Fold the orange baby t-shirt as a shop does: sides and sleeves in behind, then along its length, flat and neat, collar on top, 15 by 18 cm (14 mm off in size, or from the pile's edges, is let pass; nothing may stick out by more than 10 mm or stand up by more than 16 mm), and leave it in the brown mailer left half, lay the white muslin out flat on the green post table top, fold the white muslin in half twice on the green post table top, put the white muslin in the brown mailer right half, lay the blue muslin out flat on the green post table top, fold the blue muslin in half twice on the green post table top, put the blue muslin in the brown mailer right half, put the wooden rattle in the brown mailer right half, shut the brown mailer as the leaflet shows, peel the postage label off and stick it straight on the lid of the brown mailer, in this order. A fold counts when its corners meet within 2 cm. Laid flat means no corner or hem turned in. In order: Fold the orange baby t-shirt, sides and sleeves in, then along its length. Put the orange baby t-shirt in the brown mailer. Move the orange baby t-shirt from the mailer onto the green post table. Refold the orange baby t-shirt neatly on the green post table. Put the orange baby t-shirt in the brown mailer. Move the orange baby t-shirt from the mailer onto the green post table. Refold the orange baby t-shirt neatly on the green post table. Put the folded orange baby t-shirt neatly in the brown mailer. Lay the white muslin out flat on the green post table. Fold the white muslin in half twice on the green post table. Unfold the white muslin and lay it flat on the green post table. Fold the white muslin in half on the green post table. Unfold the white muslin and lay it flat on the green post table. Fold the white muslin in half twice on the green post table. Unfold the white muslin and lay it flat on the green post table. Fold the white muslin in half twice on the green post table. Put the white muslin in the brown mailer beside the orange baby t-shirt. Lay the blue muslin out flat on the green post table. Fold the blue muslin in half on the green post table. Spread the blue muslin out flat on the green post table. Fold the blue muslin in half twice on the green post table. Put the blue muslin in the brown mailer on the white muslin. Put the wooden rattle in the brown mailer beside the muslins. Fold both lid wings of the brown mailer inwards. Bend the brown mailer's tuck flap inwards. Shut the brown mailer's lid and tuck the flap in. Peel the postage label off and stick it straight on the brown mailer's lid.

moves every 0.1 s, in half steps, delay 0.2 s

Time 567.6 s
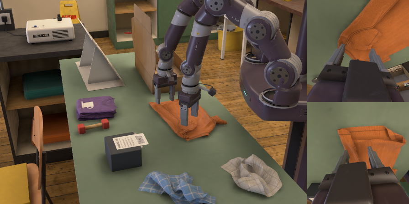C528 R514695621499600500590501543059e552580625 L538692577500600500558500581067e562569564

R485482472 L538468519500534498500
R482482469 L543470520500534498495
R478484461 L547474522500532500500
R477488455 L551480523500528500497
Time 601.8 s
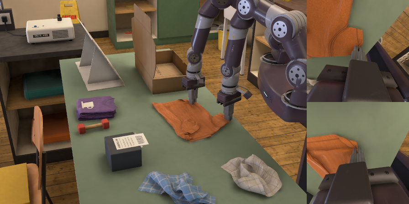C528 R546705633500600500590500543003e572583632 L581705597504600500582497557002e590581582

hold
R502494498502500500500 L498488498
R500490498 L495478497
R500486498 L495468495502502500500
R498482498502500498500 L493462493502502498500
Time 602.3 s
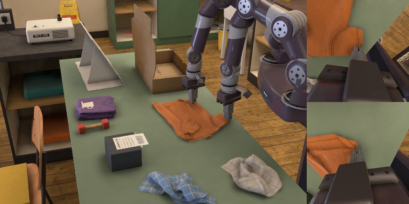C528 R546704633500600500590500543003e572582631 L580702596504600500582497557002e591579581

R497480496501500496500 L486458492502502498500
R495480495501500496500 L482456491502502498500
R491480494503500495500 L477460486501504496500
R491482494503500493500 L470464483503504495500
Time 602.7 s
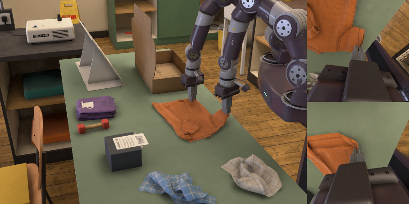C528 R545700633502600501590497543003e573580631 L577693595505600502583495555002e591572575

R489486494503500493500 L464468482503504495500
R488488492503500493500 L462474481503504493500
R488490492505500493500 L460478481503504493500
R489492494505500493500 L459482479503506495500
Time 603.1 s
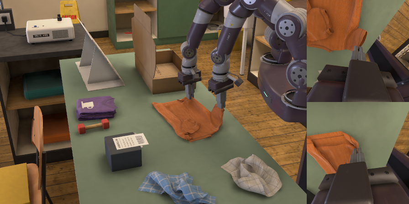C528 R542697632507600503590492543003e572579629 L569686591510599504585489552002e588568568

R486492492505500493500 L459486479503506495500
R486494492504500491500 L457490480503506493500
R486496492502500491500 L455496478503506493500
R486500492503500493500 L457502478505506493500
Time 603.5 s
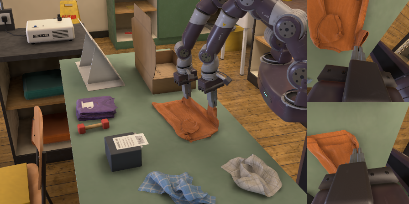C528 R539696630513599507589485542003e570581627 L559683587515599506586484548002e583569563

R486500492505500493500 L457506480505504495500
R486500492505500493500 L457508480505504495500
R488504492503500493500 L459512479505506493500
R488506492503500493500 L461516479505506493500
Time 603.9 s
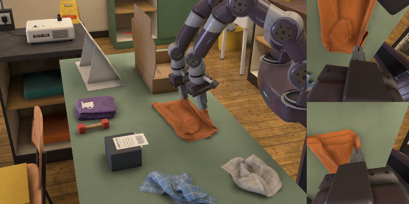C528 R536696629519598509588478542003e567585625 L549684582521597509587477544002e575574559

R489508494503500493500 L464522480505504495500
R491510496503500493500 L466530482505504495500
R493512495503500495500 L473534485503504495500
R493516495503500495500 L480538490504502497500
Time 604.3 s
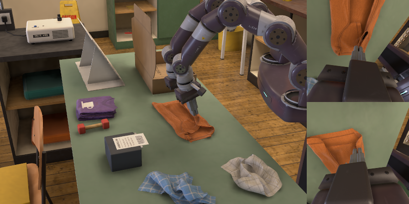C528 R533698627525596511587473541003e564590623 L540690578527596512587471539002e567582556

R495516497 L486540492504502499500
R498514498 L491538494502502500500
R500512498502500500500 L493530495
R500508498502500498500 L495522497500500500500
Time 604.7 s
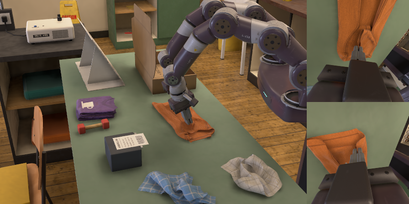C528 R531702627527595513586470541003e562595623 L536698576529595513587468537002e561591555

L499512496
L502502498
hold
hold
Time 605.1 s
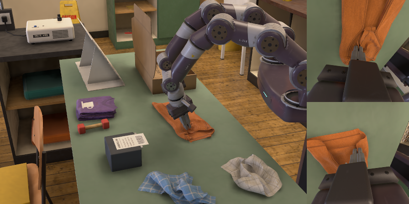C528 R531703626528595513586469541003e561597622 L535702575529595513587468537002e560594555

R500502500496500509510 L500502500498502509510
R500504500491500518515 L498506500493502516516
R498502498490500520500 L498506498490500520500
R493500495490500520500 L495502495490500522500
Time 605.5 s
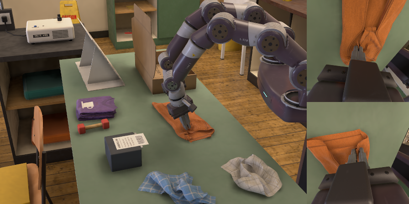C528 R531704626522597510588476541018e562594623 L535703575524597511589474537018e561592556

R488502492492500520500 L487502494490500520500
R480502490492500520500 L478502492489500518500
R475500486493500516500 L473500489492500514500
R475498486496500509503 L473498489496500509503
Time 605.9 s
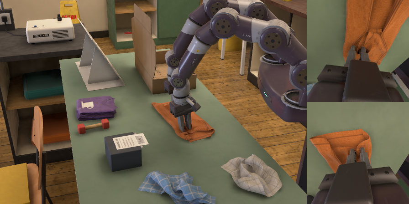C528 R528704625507600503590493543018e565591625 L532703574508600503592491539018e564590558

R482496489497500505500 L482496491497500507500
R493492495497500505505 L493492495499500506506
R500480500 L502480498499500504500
R504470501500500502505 L506470499496500503504
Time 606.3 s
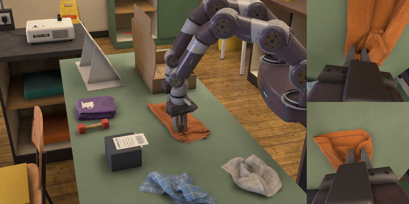C528 R523704623501600500590498543025e565591625 L527703572503600501592497539026e564589558

R505466503500500502500 L506466501496500503500
R507468503 L504468501499500504500
R504480501 L504480499
hold
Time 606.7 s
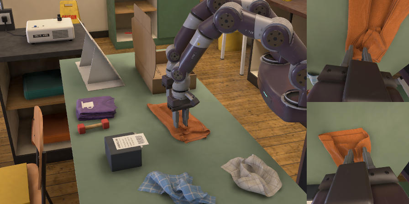C528 R524697624500600500590500543030e567585625 L528696572500600499592500539030e567584558

hold
hold
R502496498498494500500 L504496499500494500500
R504492497498488500504 L508494500500486500504
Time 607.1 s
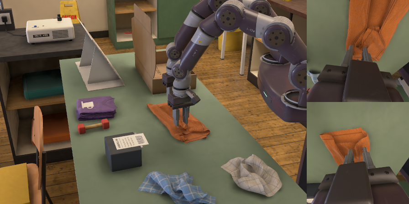C528 R524697624500600500590500543030e568585625 L528695572500600499592500539030e568583558

R504490497500482500500 L511492502500480500500
R504490497500476500503 L511490504500476500503
R504490497500472500500 L511488504500470500500
R506488497500470500503 L513488504500468500503
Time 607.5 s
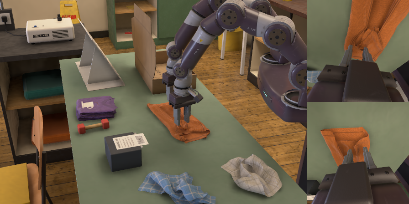C528 R524695623500600500584500555037e568584625 L530694573500600499585500552037e569582558

R506486497500468502500 L515486503500468500500
R504486497500468502503 L515486503500466500503
R504488497500470500500 L513488504500466500500
R503488495500470498504 L513488504500468500504
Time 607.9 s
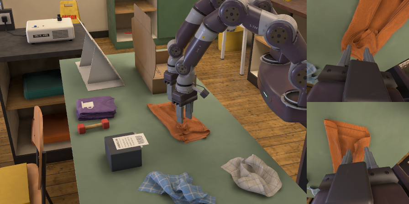C528 R525693623499600500568500573043e570582625 L532691574500600500569500572043e571579558

R503488495500470500500 L513490504500468500500
R504488497500470500503 L513490504500466500503
R506490497500468500500 L515490503500466500500
R506492497500468500500 L515490503498468500500
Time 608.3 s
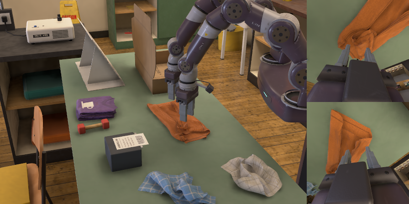C528 R525690622500600500549500587050e571580624 L535689575500600500548500588050e573577558

R503492495500468500500 L511492504500468500500
R503492495500468500503 L511494502500468500503
R503494495500468500500 L513494502500468500500
R504494497500468500500 L513494502500468500500
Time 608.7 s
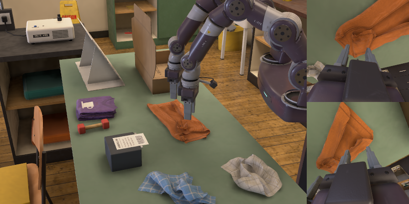C528 R526689621500600500525500597053e572579624 L537688576500600499524501597053e575575559

R504494497500468500500 L513494502500466500500
R503496495500466500503 L513494504500466500503
R503496495500466500500 L513496504500468500500
R503494495500468500500 L513496504500468500500
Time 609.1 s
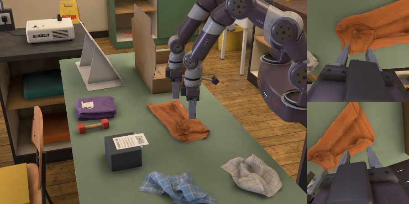C528 R526688620500600500499500600056e572578623 L540687576500600500498500600056e576573559

R503494495500468500500 L513496502500468500500
R504496497500468500503 L511496502500468500503
R504496497500470500500 L511494502500470500500
R504496497500474500500 L511496502500472500500
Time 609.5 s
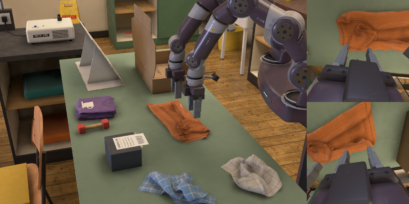C528 R526687620500600500474500597059e572578623 L542686577500600500473500596059e578573559

R504496497500478500500 L509496502500478500500
R502496498500484500500 L506496501500486500500
R502498498500492500500 L504498501500492500500
R502498500
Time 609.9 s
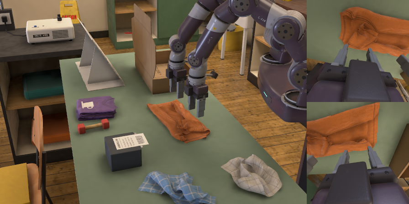C528 R527687619500600500458500591059e573577623 L544686578500600500457500590059e579572560

L502498500
hold
R506502497500500500497 L504502499500500500497
R520526488 L516526501
R534552477 L531552504
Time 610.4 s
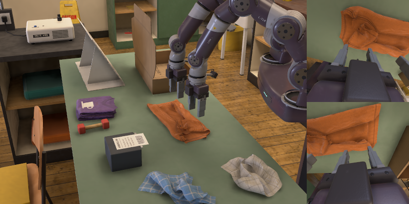C528 R527687619500600500457500590058e573578623 L544686578500600500456500590059e579572560

R541562472 L536564505
R542560474 L533562504
R525548483 L523550502
R509536494 L510536500
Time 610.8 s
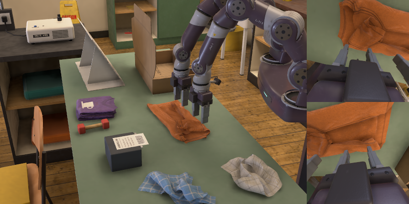C528 R534699614501600500457500590056e571583619 L550698579501600499456501590056e576579565

R502522500 L502522500
R502510500 L502510500
hold
R502500500 L502500500
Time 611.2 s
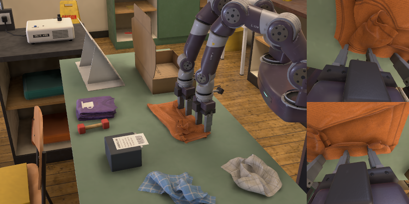C528 R536705613500600500457500590056e569587618 L551705579501600500456501590056e574584566

R502488500 L502488498
R501476504 L498474502
R491476528 L489476527
R483486550 L480488546
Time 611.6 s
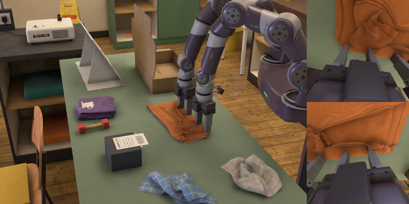C528 R536704613500600500457500590056e570585618 L551703579500600500456500590056e575581565

R487510537 L486510535
R494526513 L494524513
R500520500 L500520500
R502508498 L503510495
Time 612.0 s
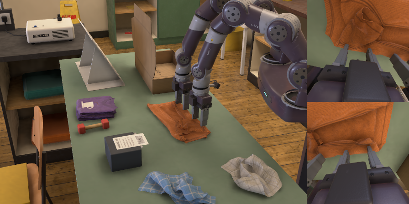C528 R533704621500600500457501590056e568587623 L548703586501600499456501590056e574585569

L504504497
R504504497 L502500500
R504492497 L502488500
R503478504 L499476504
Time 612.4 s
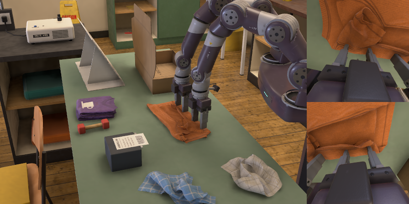C528 R533705621499600500457499590056e568588623 L548705586500600500456500590056e574586569

R493478526 L487478529
R484488544 L479488549
R488508535 L484510536
R496524513 L494524513
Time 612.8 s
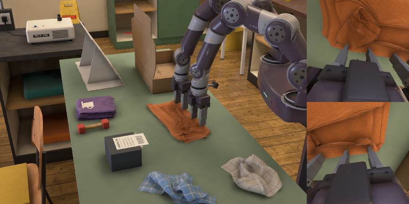C528 R531702624500600500457500590056e568586627 L546701590500600500456500590056e575585572

R500520498 L500520500
R503510495 L503510495
hold
R504500499 L502502498
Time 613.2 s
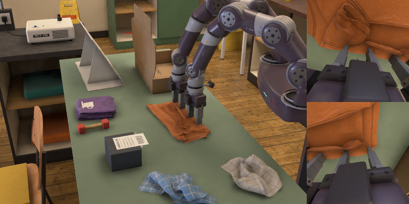C528 R530705628500600500457500590056e567589628 L544705594501600500456501590056e574588573

R502488500 L502486498
R497474496 L499472496
R476474480 L485474485
R455484466 L470484471
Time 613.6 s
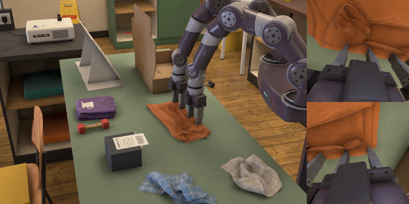C528 R530704628500600500457500590056e567587627 L544703594500600500456500590056e575586572

R442494460 L461492467
R439498459 L461498467
R440500461 L462500469
R442498460 L463498468
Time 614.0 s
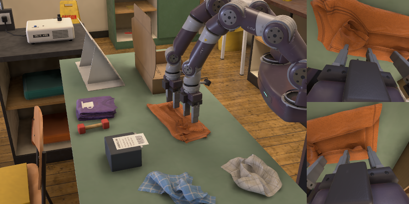C528 R519701621501600500457500590056e564592623 L537700588501600500456500590056e571586567

R442498460 L463496468
R446502463 L466500470
R467514478 L478514480
R490526492 L495526493
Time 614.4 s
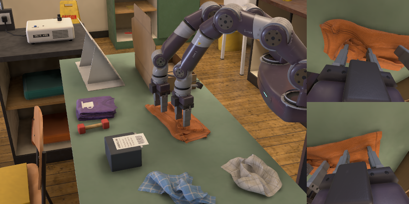C528 R506701612501600500457500590056e559602618 L528700581501600500456500590056e566588563

R500522500 L502520500
R502510502 L504510501
hold
R502502502 L502500500
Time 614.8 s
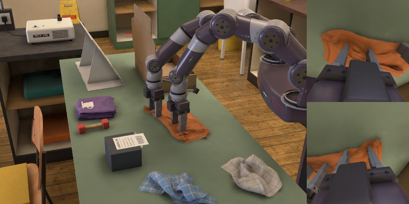C528 R503705610500600500457500590056e558606617 L526704579501600500456501590056e565592563

R502490502 L500490500
R503478504 L501478496
R496478513 L497478472
R490484522 L494484446
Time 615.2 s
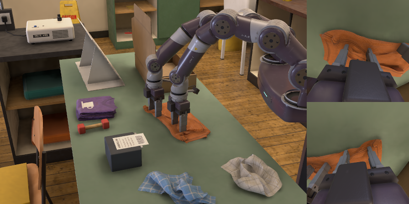C528 R503704610500600500457500590056e558605618 L526703579500600500456501590056e565590562

R487492527 L490492435
R485500527 L490500437
R491514518 L493514463
R499526506 L498524488
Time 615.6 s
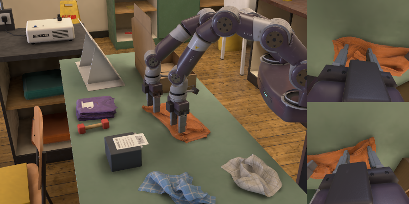C528 R500701615500600500457500590056e557606621 L524700568500600500456500590056e564588554

R502520502 L502520500
R504510499 L504510499
hold
L502502500
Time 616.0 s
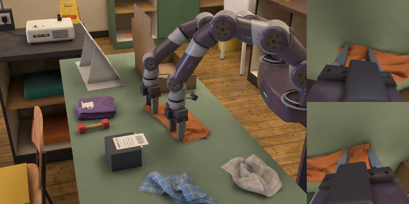C528 R499705617500600500457500590056e557609621 L524705565500600500456501590056e562591554

hold
hold
R504502501500502500500 L502502500500502500500
R507502503500506500500 L498502498500506500500
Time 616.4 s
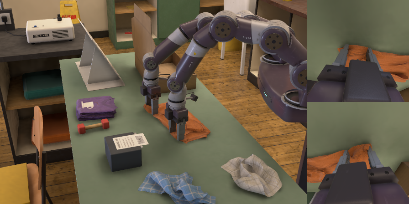C528 R499705617500600500457500590056e557610621 L524705565500600500456500590056e562591554

R511502506500512502500 L491500498500510500500
R518502511502518502500 L485500497500518500500
R525502514502522500500 L479502496500522500500
R529502515500524500500 L475500497500526500500
